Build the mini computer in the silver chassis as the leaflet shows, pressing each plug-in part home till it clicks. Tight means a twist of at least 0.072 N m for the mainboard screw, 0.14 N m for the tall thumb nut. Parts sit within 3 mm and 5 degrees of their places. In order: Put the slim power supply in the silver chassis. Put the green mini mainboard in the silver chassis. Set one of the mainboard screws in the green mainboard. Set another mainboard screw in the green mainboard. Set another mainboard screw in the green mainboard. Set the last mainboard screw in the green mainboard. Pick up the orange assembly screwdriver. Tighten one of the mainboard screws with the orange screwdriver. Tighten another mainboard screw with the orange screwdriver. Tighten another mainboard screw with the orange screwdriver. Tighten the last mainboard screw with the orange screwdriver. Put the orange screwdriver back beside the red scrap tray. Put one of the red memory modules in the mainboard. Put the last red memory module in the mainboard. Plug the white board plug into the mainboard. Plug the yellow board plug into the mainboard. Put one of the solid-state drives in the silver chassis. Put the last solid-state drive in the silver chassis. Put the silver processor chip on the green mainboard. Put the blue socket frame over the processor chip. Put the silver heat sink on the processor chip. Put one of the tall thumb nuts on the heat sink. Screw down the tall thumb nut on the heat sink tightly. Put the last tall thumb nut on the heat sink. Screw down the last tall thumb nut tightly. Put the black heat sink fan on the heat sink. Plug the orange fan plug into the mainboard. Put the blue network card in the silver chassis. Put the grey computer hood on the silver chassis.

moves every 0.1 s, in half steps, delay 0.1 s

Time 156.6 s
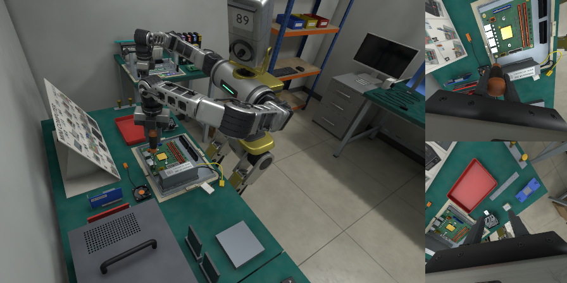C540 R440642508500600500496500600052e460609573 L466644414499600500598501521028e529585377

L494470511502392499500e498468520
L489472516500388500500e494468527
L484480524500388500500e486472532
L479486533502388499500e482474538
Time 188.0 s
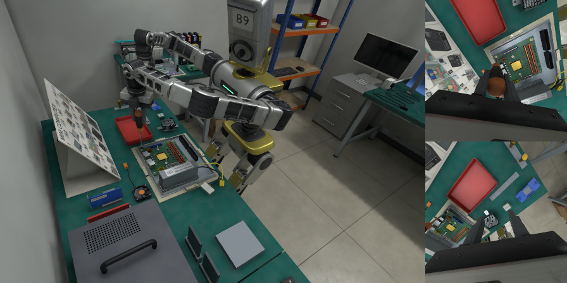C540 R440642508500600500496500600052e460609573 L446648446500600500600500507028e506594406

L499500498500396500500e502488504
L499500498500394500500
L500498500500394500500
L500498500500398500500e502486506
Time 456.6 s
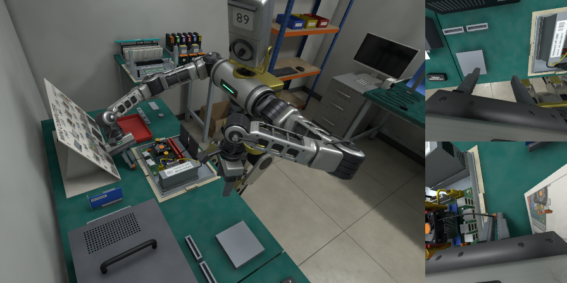C540 R443689421548583471421527446008e449638502 L528642368500600500479500598068e599598360

R500460500500498500500
R501448502500494500500
R504448505498490501500
R507458512496478502500
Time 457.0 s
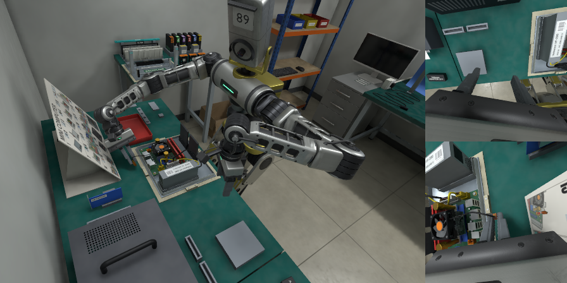C540 R444680421549583472422527443008e447634502 L528642368500600500479500598068e599598360

R511470519494462501500
R515482524490448502500
R516488528489442505500
R516490532489438505500
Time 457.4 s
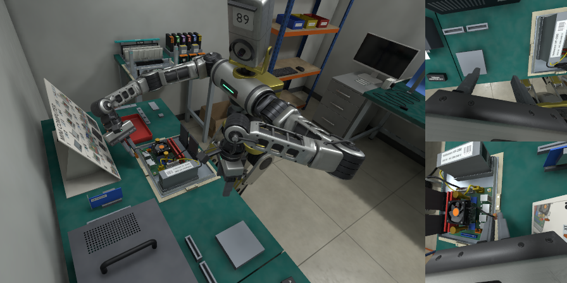C540 R446675426554582483443521421008e447631500 L528642368500600500479500598068e599598360

R516492532489436505500
R516492532489436505500
R515490530488436503500
R513490531488436503500e496470500
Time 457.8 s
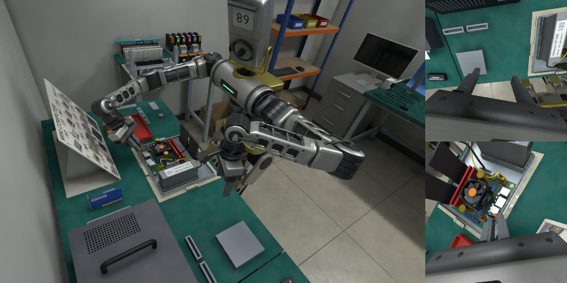C540 R450673433555584502486512402008e448629498 L528642368500600500479500598068e599598360

R513492531489438505500e491458504
R512492532489438505500e492460506
R511496530488438503500e494470507
R508510525490448502500
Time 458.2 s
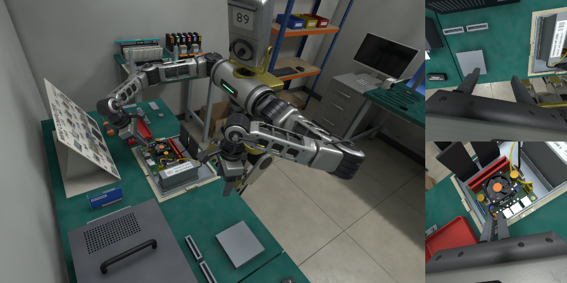C540 R452671440547586519532504405008e446621499 L528642368500600500479500598068e599598360

R508528518492460501500
R505538511496478502500
R501534502
R499520498
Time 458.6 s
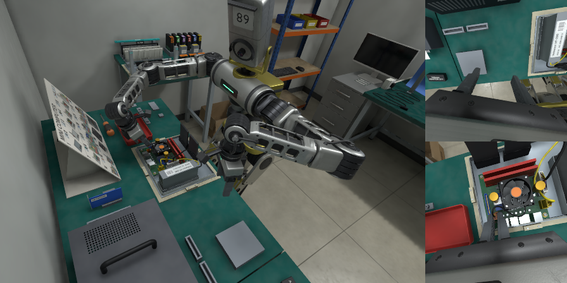C540 R454677443540588526554500416008e446623499 L528642368500600500479500598068e599598360

hold
hold
hold
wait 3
R503506503503500497500
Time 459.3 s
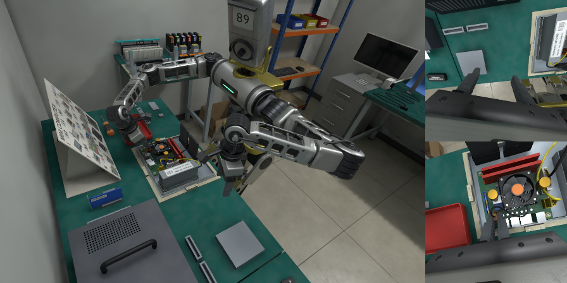C540 R454678443540588526554500416008e446624499 L528642368500600500479500598068e599598360

R504510505504502494500
R504508505
R501502502502500499500
hold
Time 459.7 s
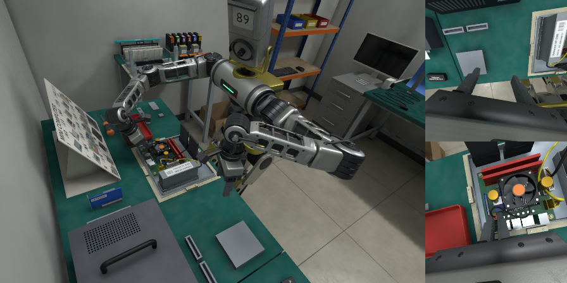C540 R454680444542586527553500415008e446625499 L528642368500600500479500598068e599598360

hold
R500506500
R502512499
R501514497
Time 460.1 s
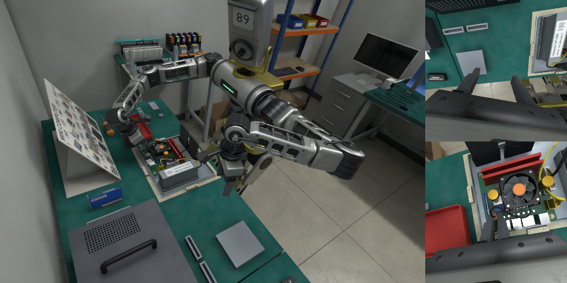C540 R454681444542586528553501415008e447625499 L528642368500600500479500598068e599598360

R499510498
R500508500
hold
hold
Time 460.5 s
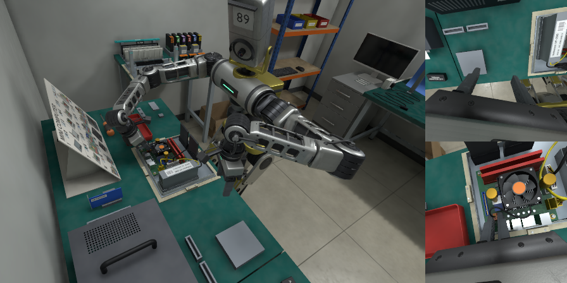C540 R454682443542586528554501416008e447626498 L528642368500600500479500598068e599598360

hold
R501512502
R501520502
R503524503 L498500501
R503528503499502503500
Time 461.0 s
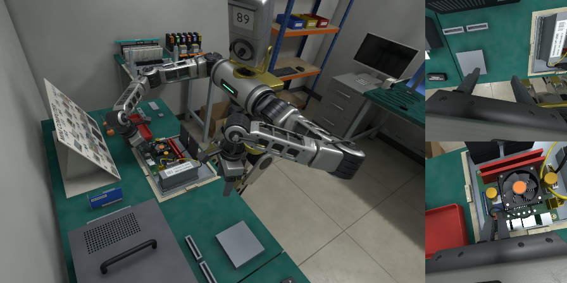C540 R454683444542586528554501416008e447626498 L528642368499600500479500598068e599598360

R506528504
R506532504499500503500
hold
hold
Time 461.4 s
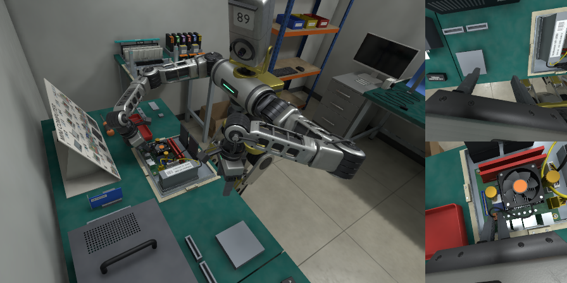C540 R454683444542587527554501416008e447627498 L528642368499600500479500598068e599598360

R503522503
R503512501500500500500
R503504501
R500496500
hold
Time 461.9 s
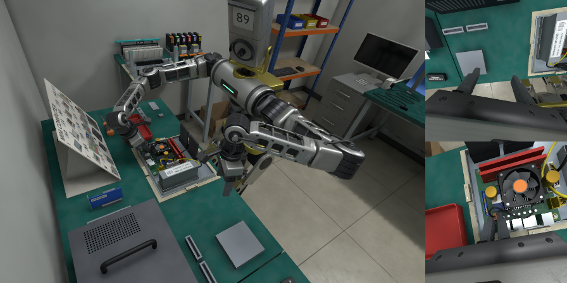C540 R454683444542586528554501416008e447627498 L528642368500600500479500598068e599598360

hold
R500496500502500499510
R500496500502500499508
hold
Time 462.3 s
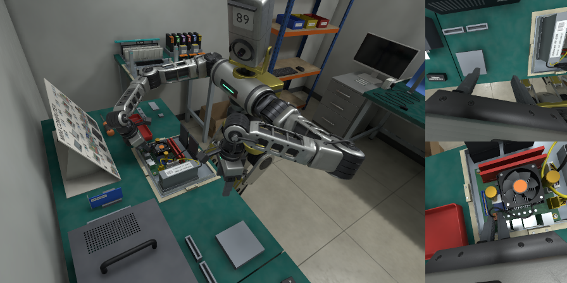C540 R454683444542586528554501416018e447626498 L528642368500600500479500598068e599598360

hold
R500498500 L498502501500500500460
R491482495 L479508502500498500460
R484466489 L455514506499494503471
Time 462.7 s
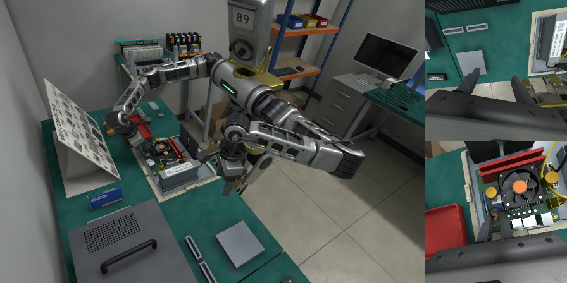C540 R454682443542586528554501416016e447625497 L527642368499600500479500598041e597597360

R479456487e501466482 L430522510497492503500
R482452488e501456482 L412526512495492504500
R487446495e499456492 L403528513496490506500
R492446506498502501500e492452512 L402530514496488506500
